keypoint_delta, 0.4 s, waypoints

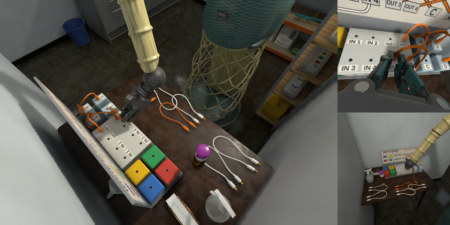R -215 660 370, -61 71 -35, -49 0 87, 15. Base. Camera 801, -3 86 51, 100 4 0

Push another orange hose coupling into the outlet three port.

R499514496494503516508502491 B500500500
